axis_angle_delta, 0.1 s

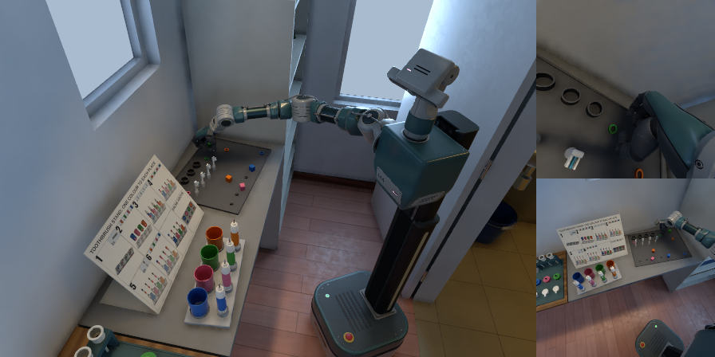R 583 -617 57, -1 0 -100, 75 -66 -1, 18, tips 16 24 107, 17 70 107, 6 43 74, -10 40 66, -21 39 60. Base. Camera 749 643 1002, -26 -70 -66, -94 33 2

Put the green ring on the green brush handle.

position: 0.1 -0.1 -1.7; rotation: 0.03 -0.15 -0.99 0.7; gripper: 1.7; thumb: 0.0 0.0 0.0; index: 0.0 0.0 0.0; middle: 0.0 0.0 0.0; ring: 0.0 0.0 0.0; little: 0.0 0.0 0.0
base: 0.0 0.0 0.0
